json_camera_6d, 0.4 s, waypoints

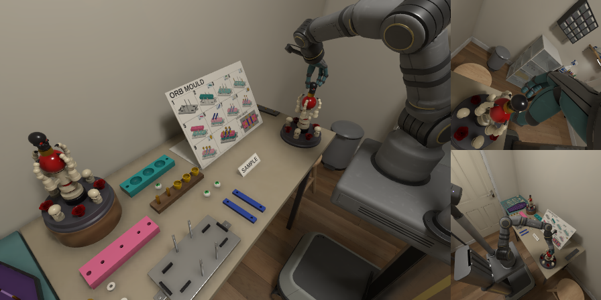R 335 -250 863, -1 77 64, 88 -30 37, 42, tips 13 12 104, 20 66 105, 5 66 105. Base. Camera 1400, 0 -77 -64
{"arm": {"position": [0.335, -0.250, 0.863], "rotation": [-0.480, -0.561, 0.674, 0.877, -0.301, 0.374], "gripper": 0.042, "thumb": [0.013, 0.012, 0.104], "index": [0.020, 0.066, 0.105], "middle": [0.005, 0.066, 0.105]}, "base": [0.000, 0.000, 0.000]}

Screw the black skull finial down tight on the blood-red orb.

{"arm": {"position": [0.335, -0.247, 0.863], "rotation": [-0.998, -0.050, 0.049, 0.069, -0.631, 0.773], "gripper": 0.042, "thumb": [0.013, 0.011, 0.104], "index": [0.020, 0.067, 0.105], "middle": [0.005, 0.066, 0.105]}, "base": [0.000, 0.000, 0.000]}
